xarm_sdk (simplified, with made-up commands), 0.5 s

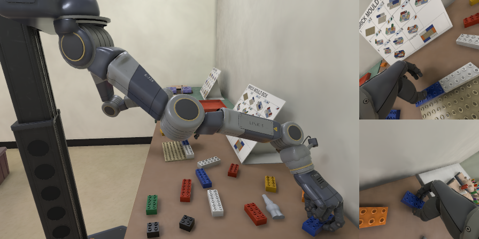R 592 -536 21, 1 0 -100, 19 -98 0, 25, tips 15 27 125, 24 67 125, 7 67 125, -10 43 56, -22 42 51. L 482 62 48, 0 1 -100, -98 21 0, 40, tips 15 -20 124, 24 -74 125, 6 -75 125, -10 -41 66, -22 -40 59. Base. Camera 97 -820 465, 33 89 -32, 93 -36 -3
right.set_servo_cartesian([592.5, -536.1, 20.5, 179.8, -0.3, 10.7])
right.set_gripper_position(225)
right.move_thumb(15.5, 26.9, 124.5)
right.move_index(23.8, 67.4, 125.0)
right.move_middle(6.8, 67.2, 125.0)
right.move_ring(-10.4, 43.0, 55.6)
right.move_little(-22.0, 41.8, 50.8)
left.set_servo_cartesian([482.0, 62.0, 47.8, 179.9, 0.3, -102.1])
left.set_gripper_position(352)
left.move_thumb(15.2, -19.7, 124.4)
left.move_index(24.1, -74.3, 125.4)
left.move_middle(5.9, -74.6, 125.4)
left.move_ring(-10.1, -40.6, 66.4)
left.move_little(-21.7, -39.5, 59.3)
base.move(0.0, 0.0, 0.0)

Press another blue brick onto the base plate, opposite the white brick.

right.set_servo_cartesian([581.0, -512.5, 53.9, 179.9, -0.2, 13.6])
right.set_gripper_position(93)
right.move_thumb(19.3, 61.7, 110.4)
right.move_index(21.7, 51.1, 119.5)
right.move_middle(5.2, 49.8, 117.4)
right.move_ring(-10.7, 43.3, 55.4)
right.move_little(-21.5, 41.8, 50.8)
left.set_servo_cartesian([482.7, 61.2, 66.7, 179.7, 0.4, -115.8])
left.set_gripper_position(515)
left.move_thumb(15.4, -10.6, 124.5)
left.move_index(24.1, -83.8, 125.3)
left.move_middle(5.9, -83.1, 125.3)
left.move_ring(-10.1, -40.6, 66.6)
left.move_little(-21.5, -39.5, 59.1)
base.move(0.0, 0.1, 0.0)
